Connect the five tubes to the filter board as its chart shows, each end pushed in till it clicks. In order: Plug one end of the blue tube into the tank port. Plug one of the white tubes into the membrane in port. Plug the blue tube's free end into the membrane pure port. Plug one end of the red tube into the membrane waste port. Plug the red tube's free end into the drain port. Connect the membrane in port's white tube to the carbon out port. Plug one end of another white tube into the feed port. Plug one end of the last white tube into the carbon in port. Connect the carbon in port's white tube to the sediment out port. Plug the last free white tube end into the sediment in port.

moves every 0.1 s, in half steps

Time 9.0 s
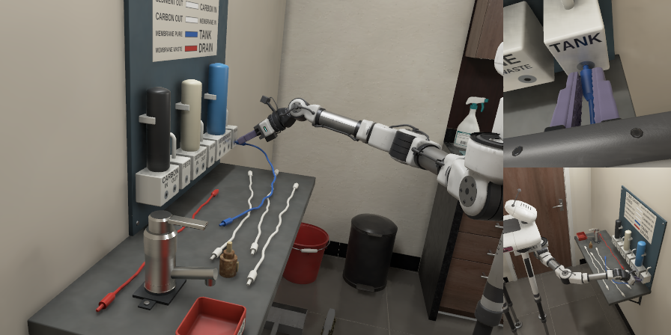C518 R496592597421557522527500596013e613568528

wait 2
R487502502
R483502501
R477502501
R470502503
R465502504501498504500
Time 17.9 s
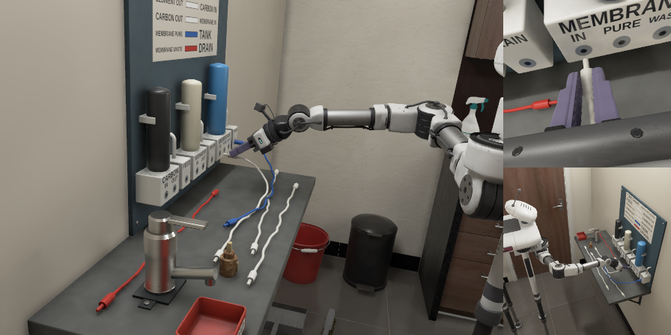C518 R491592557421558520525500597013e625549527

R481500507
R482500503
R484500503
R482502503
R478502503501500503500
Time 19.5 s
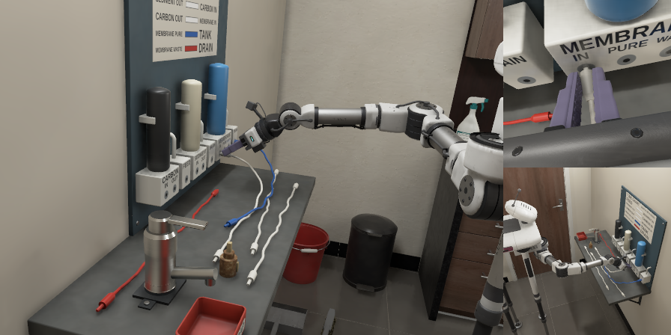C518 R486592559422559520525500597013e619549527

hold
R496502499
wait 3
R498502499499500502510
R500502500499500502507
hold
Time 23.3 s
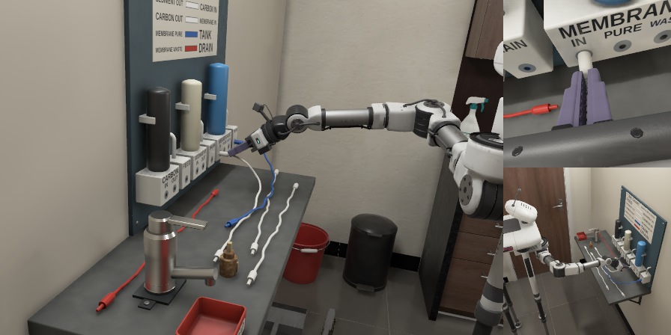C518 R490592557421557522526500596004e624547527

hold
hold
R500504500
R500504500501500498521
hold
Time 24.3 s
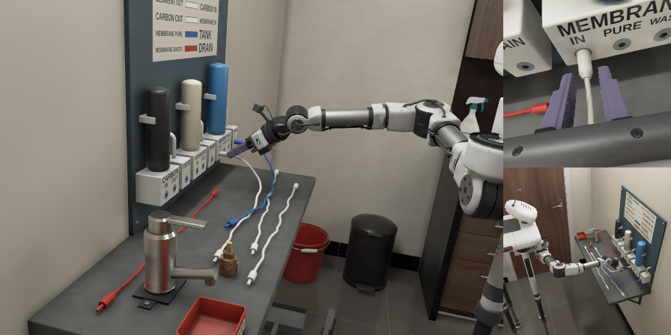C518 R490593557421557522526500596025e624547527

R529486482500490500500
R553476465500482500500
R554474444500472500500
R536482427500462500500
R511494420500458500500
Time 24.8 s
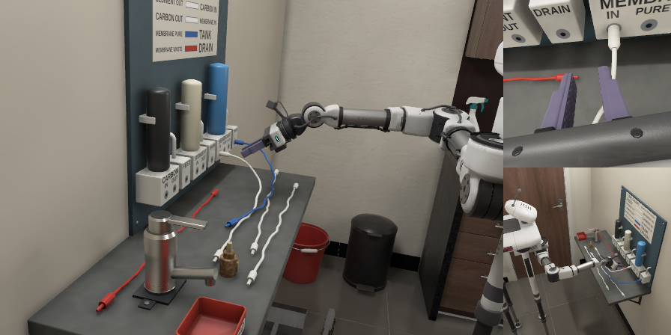C518 R500588545418557504505500600025e636551526

R498500420500458500500
R492502420500458500500
R491504422500458500500
R491506422500458500500
R491508424500460500500
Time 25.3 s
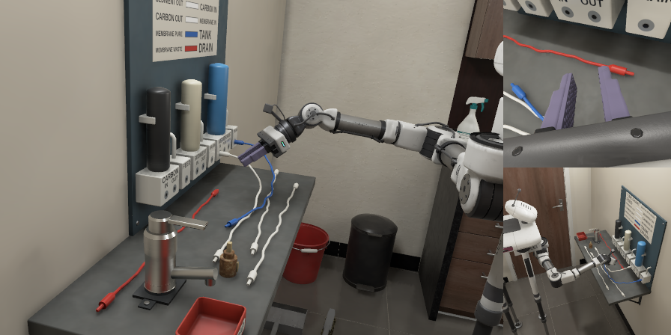C518 R498589525422558475469500595025e634564528

R492512426500460500500
R494514427500460500500
R494520427500460500500
R493522429500460500500
R495528429500460500500
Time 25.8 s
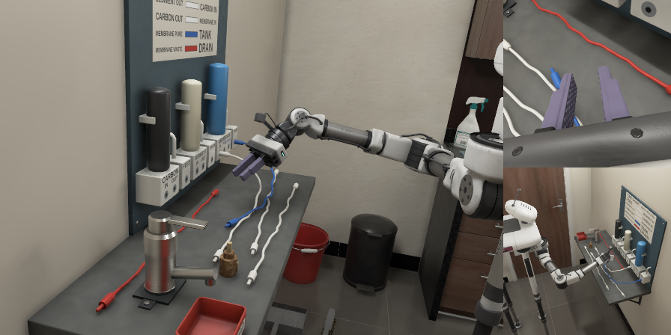C518 R497593506435558450438500579025e624573528

R497532432500460500500
R498536434500460500500
R497536438500460500500
R497534449500466500500
R498526461500476500500
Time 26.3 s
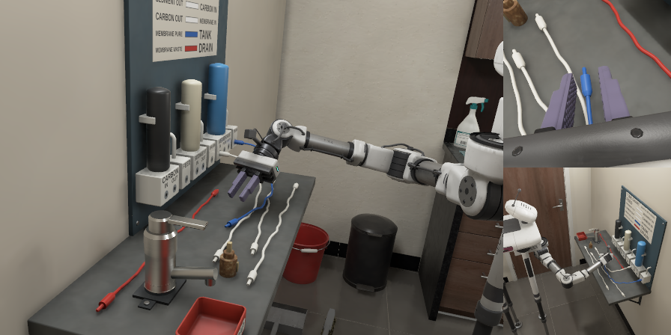C518 R496602491455557432416500555025e613581527

R500516479500488500500
hold
R500500500
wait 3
R497522491500504500495
R493544483500510500500
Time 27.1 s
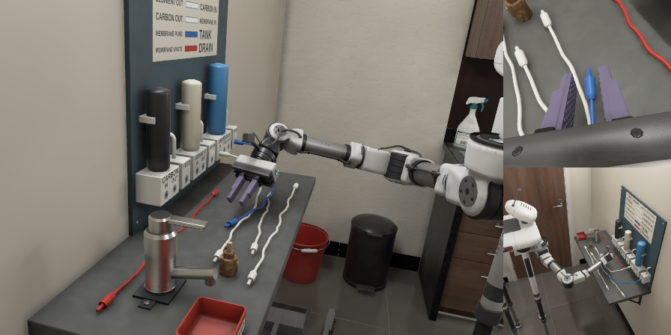C518 R496604489457557431415500553025e611583526

R493554483498512499500
R493548489498510499500
R487530502500504500500
R477514512
R483508514
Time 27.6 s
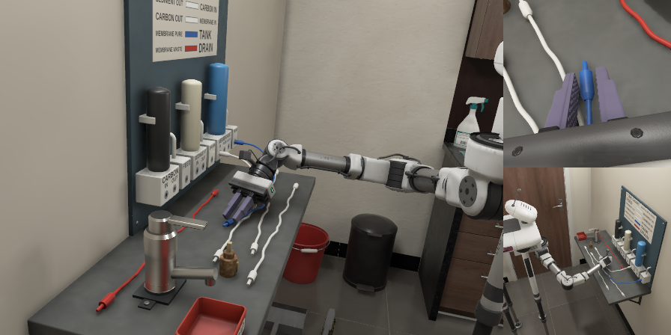C518 R493614487453557433418500558020e611588525

R494512505
R503512499
R503508499
hold
hold
R500502500501500498480
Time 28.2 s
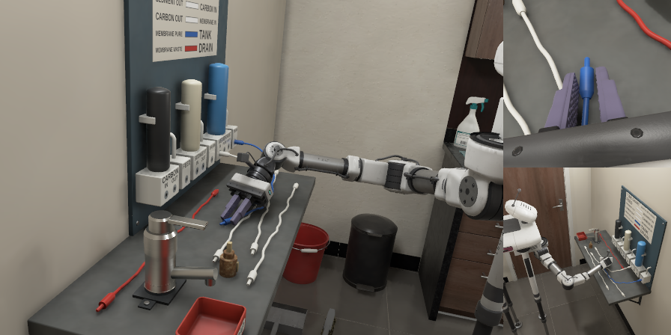C518 R493616488452557433418500558020e610589525

hold
hold
hold
hold
hold
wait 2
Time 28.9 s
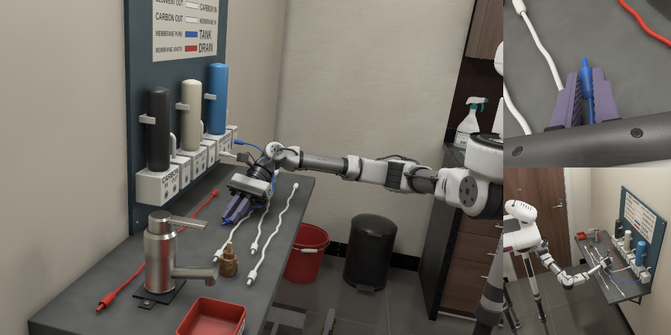C518 R493616488453557433418500558013e610588525

R501468509500510500500
R503434518500518500500
R507402523502524501500e537436516
R509394526500526500500e539426515
R508392534500530500500e541428511
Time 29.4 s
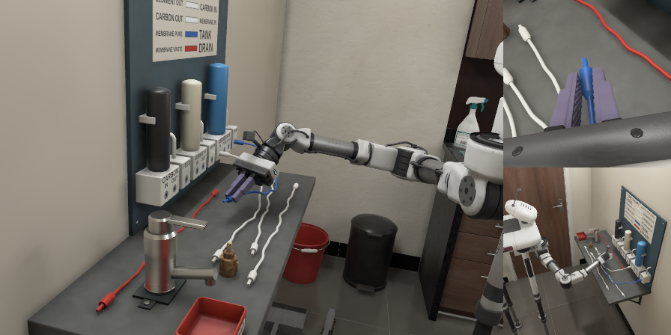C518 R494599492443558442428500570013e616577528

R507400544500532500500e540432506
R510418562500536500500
R511438577500538500500
R511458592499538502500
R513472599499538502500
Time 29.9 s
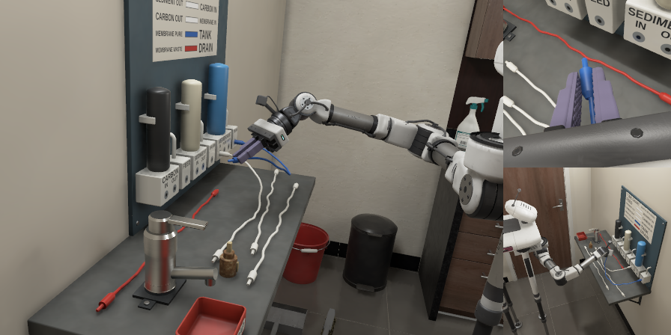C518 R495581507429558460451500587013e627563529

R514488601498538499500
R516498602501540498500
R518506602500540500500
R519512605500540500500
R519516605500538500500
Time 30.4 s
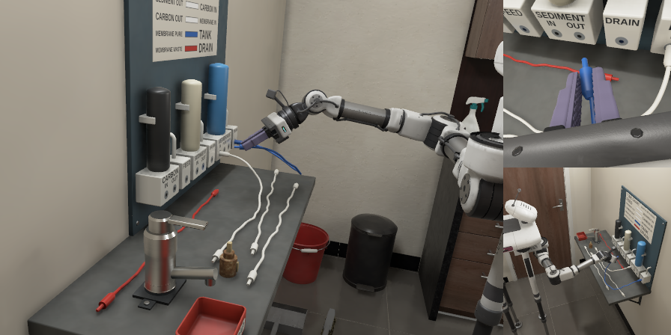C518 R499579533419557485483500598013e635556527

R520518603500538500500
R518518602500538500500
R514520601500538500500
R496530585501532498500
R478538569501526498500
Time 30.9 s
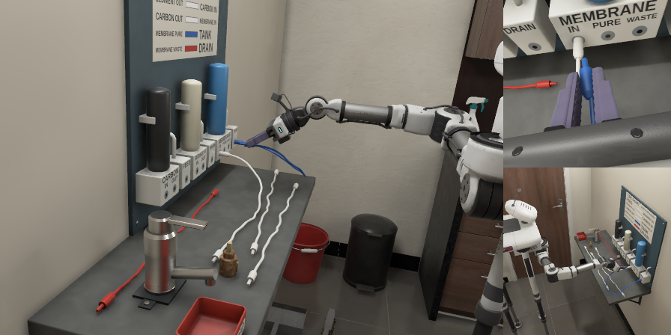C518 R503585561419558514517500598013e636551526

R466540548500518500500
R465536531500510500500
R479524514500504500500
hold
R500500500
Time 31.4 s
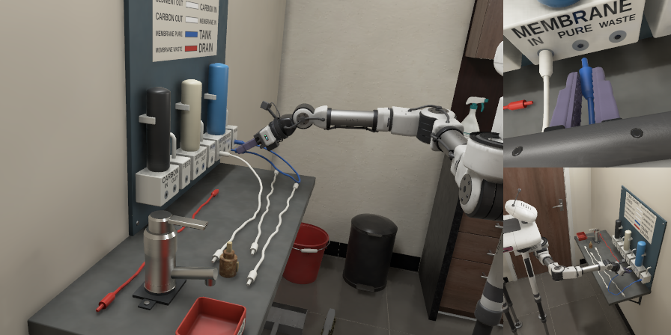C518 R496592568421558521526500597013e628552528

hold
R496500499
R485500501
R476500503
R473502504
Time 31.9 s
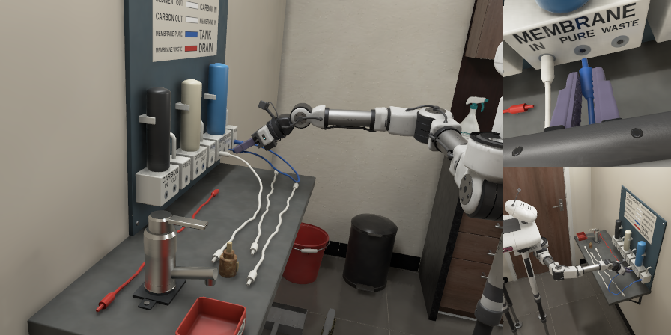C518 R494592568421558521526500597013e626552528

R478502503
R484500505
R484498503
R482498503
R480496502501500503500
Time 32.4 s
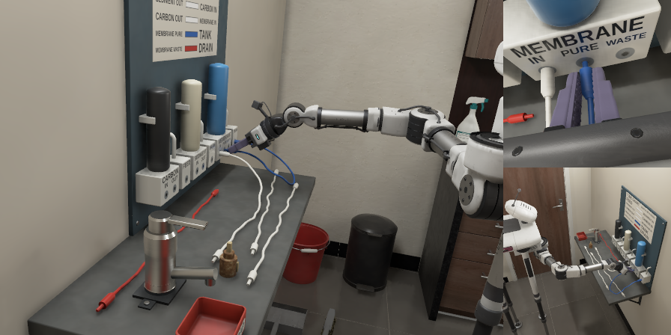C518 R490592569422559521526500597013e621553528

R478498503
R476498503501500504500
R474498502
R470498503
R470498503
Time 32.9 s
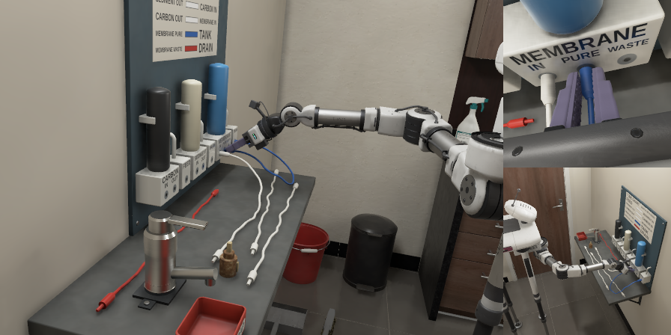C518 R488592569422559521526500596013e618553528

R472498502
hold
R477496501
R492496499
R505496497501500503500
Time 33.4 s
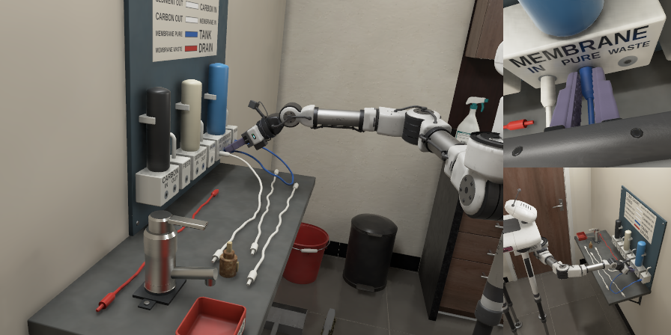C518 R487593570422558521526500596013e618553528

R507496498
R508496496
hold
hold
R507496498500498500512
hold
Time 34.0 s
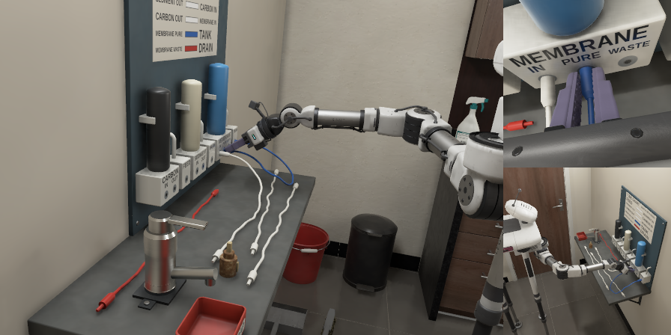C518 R487593570421558522526500596013e619553528

hold
R508496496500500500500
hold
hold
R504498499
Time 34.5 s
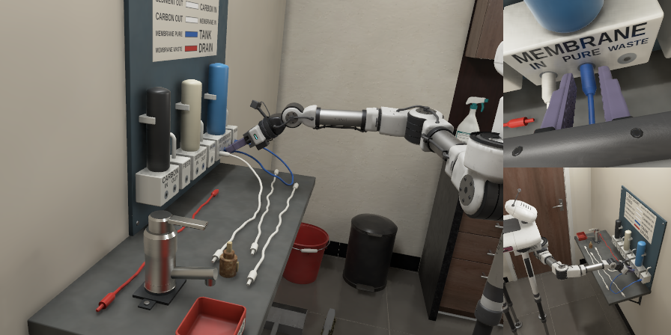C518 R489592569421558521526500597025e620553528

R530484493500506500500
R556468482500514500500
R572460466500522500500
R570462457501526498538e565432474
R546474449501532498500e539462483
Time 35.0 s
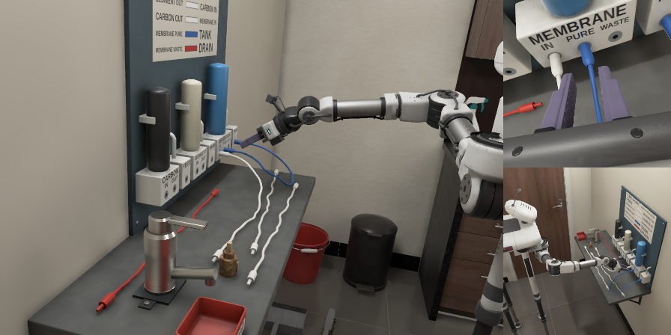C518 R502585563425558532539500592025e633539524

R517484447498536499500e507480492
R495492444497538501500e479494502
R488496446500540500500e458518512
R486500445500540500500e446518512
R486500445500540500500
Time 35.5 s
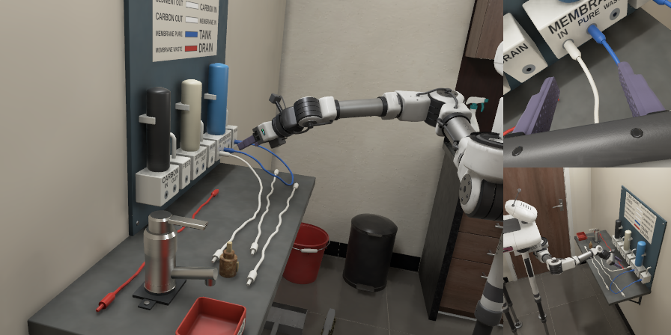C518 R502583550439558554566500575063e628539525

R484502445500538500500
R483506446498538499500
R480516452498538499500
R476524457498540499500
R470536461500538500500
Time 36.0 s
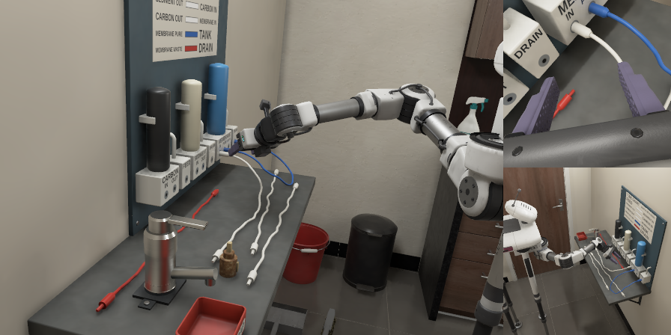C518 R498585537460558571587500548063e606537523

R466548468500538500500
R459564477498538499500
R455572484499538497500e389532465
R459568489501530498500
R470550495500522500500
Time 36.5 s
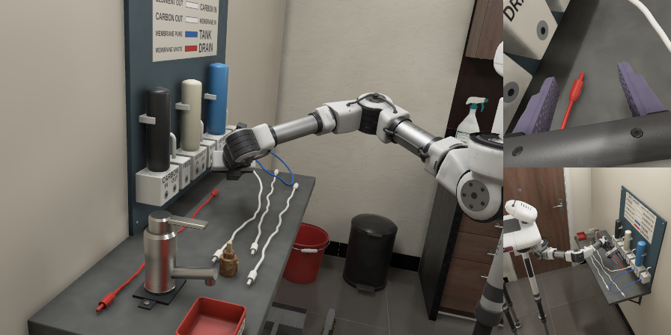C518 R488600532485557581598500519063e579545515

R484530499500512500500
hold
R500500500500500500500
hold
R499502502500500500503
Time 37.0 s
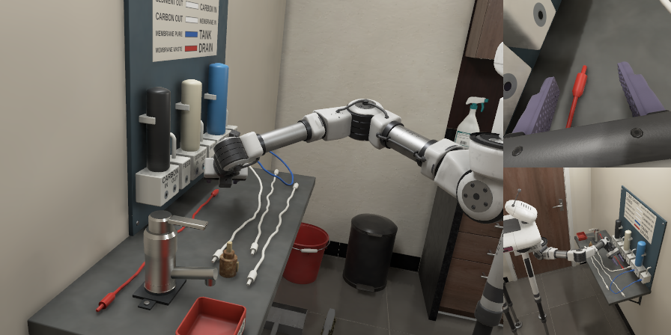C518 R486603531489557581599500513063e575548513

R499520510
R498540520500498500500
R498550520
R500546515
R498530506
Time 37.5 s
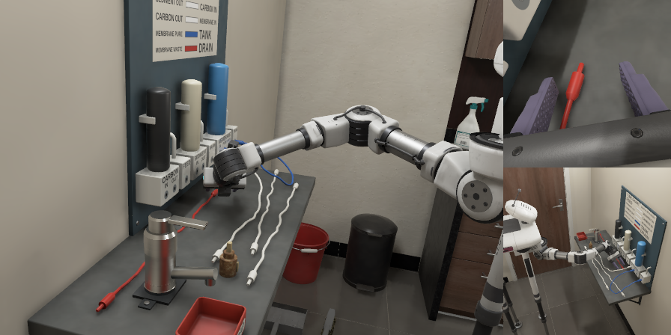C518 R485612535489557581599500514066e574553514

R499514502
R500504500
hold
R500500500500500500460
R500500500500500500460
R500500500500500500460
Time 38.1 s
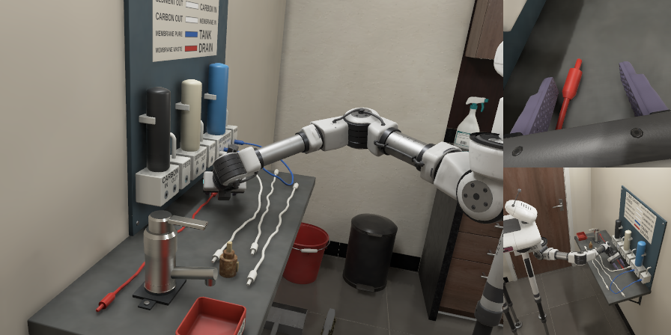C518 R485614535489557581599500514066e574554514

hold
R500500500500500500460
R500500500500500500460
R500500500500500500468
hold
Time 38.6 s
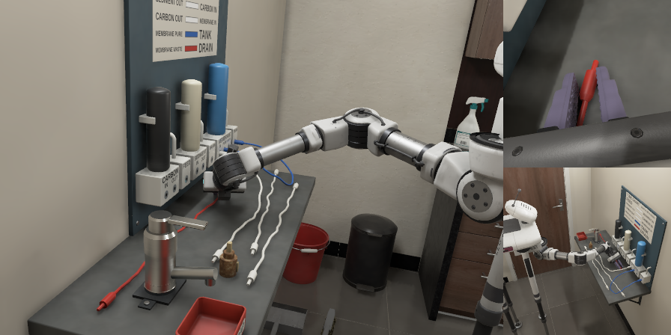C518 R485614535489557581599500514015e574554514

hold
hold
hold
hold
R513468500500488500500
R524434497500478500500
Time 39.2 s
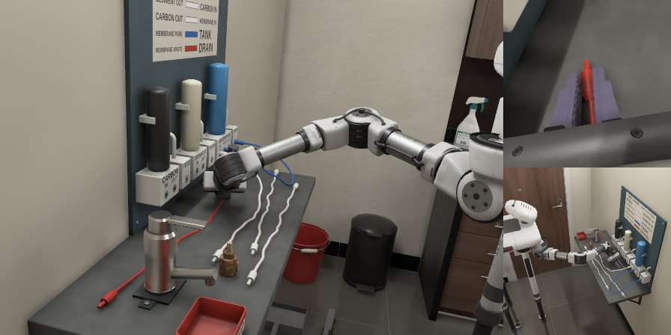C518 R486612535487557581599499517013e576553515

R534404498499470502500
R537398497500468500500
R537404508502464501500
R535418522502462501500e613460521
R535438541500462500500e618494525
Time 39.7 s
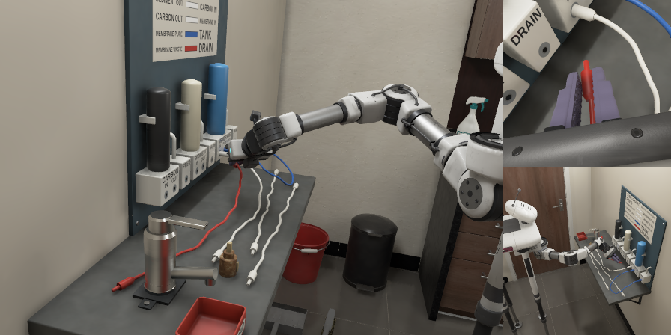C518 R495589536464557574590500544013e600537521

R532454552500462500500e615510522
R529470562502460501500e609512514
R526480565501460503500e601512507
R522490568501460503500e588510501
R520494569500460500500e574512498
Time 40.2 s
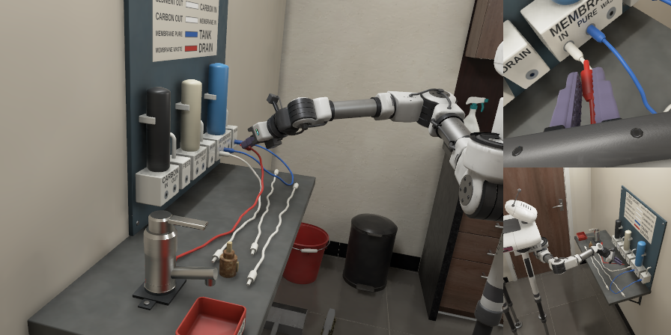C518 R502582551441557557569500572013e626540525

R518502569500460500500e559514498
R516506568500460500500
R515510570502460501500
R511510571502460501500
R496520564501464503500
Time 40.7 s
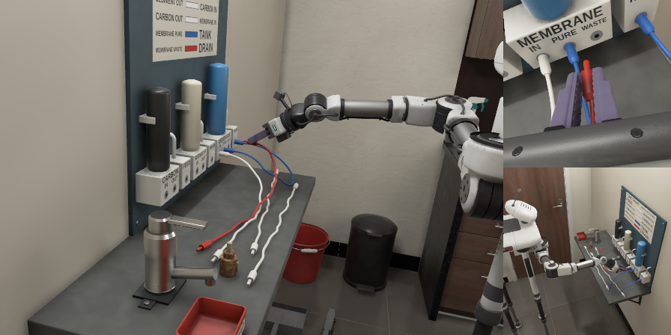C518 R506583569425557534541500591013e637545525

R479534554501470503500
R465542537500478500500
R463538524500486500500
R475522511
R491508503
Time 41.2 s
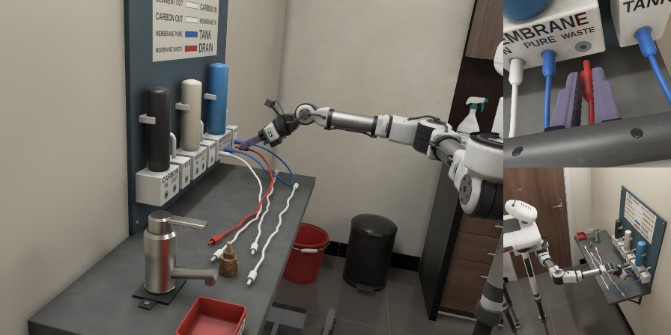C518 R499592578420556520525501597013e628560528

hold
hold
hold
hold
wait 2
R487500502
